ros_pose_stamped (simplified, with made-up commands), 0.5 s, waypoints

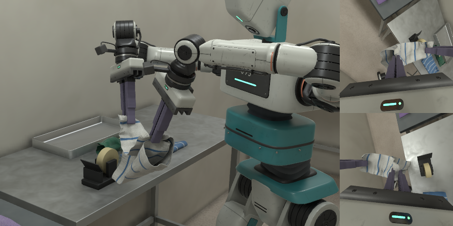R 495 -77 1044, 12 37 -92, 6 -93 -37, 12. L 494 77 1044, 12 -38 -92, -5 -93 37, 3. Base. Camera 1057 1091 1446, -49 -82 -28, -86 50 3
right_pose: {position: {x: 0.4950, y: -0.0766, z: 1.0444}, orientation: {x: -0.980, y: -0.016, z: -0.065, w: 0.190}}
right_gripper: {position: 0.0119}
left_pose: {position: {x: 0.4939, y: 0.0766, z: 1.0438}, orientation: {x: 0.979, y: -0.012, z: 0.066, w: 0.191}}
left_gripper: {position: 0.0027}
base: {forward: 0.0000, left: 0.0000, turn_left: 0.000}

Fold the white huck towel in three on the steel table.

right_pose: {position: {x: 0.4940, y: -0.0768, z: 1.0450}, orientation: {x: -0.979, y: -0.016, z: -0.066, w: 0.190}}
right_gripper: {position: 0.0083}
left_pose: {position: {x: 0.4928, y: 0.0764, z: 1.0445}, orientation: {x: 0.979, y: -0.012, z: 0.067, w: 0.191}}
left_gripper: {position: 0.0035}
base: {forward: 0.0405, left: 0.0000, turn_left: -0.004}
